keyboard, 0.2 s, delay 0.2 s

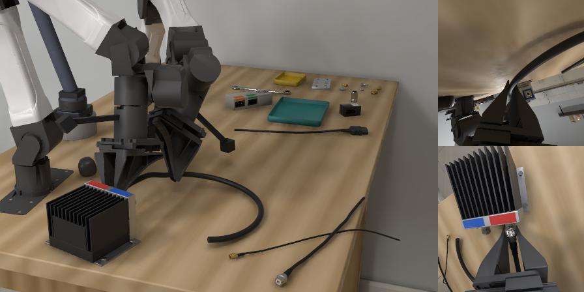R -170 459 966, 0 94 -33, -82 18 54, 19. L -70 480 1091, -36 69 -63, 56 -38 -73, 9. Camera 510, 1 36 93, 100 -1 0

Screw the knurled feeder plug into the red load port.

R> d4 f1 s1 k7 l12 z17 L> x4
